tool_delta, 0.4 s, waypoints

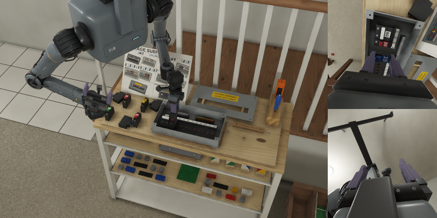R -304 1061 1134, 24 -92 -30, 93 31 -18, 94. L 21 1445 1398, -1 100 0, 32 0 95, 39. Base. Camera 1625, -2 72 69, 100 3 0

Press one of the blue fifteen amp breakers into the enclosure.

R500500500 L482502564500499500490 B500500500
